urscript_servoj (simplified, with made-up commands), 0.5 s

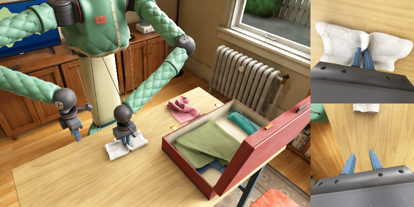R joints 87 73 -104 113 82 -76 -53, 636 -465 182, 0 0 -100, 100 8 0, 40. L joints 77 2 -108 80 79 -70 76, 679 -242 18, 0 0 -100, -11 -99 0, 9. Torso joints 765. Base. Camera 1410 -603 939, -62 47 -63, 60 80 1
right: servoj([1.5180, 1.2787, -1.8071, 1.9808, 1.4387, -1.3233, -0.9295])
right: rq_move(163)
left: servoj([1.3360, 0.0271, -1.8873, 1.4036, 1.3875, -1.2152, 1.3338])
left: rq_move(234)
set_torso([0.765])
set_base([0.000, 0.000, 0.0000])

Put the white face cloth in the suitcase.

right: servoj([1.5185, 1.2801, -1.8069, 1.9833, 1.4378, -1.3237, -0.9283])
left: servoj([1.3845, 0.0443, -1.8598, 1.4527, 1.4251, -1.2610, 1.3455])
left: rq_move(244)
set_base([0.000, 0.000, -0.0003])
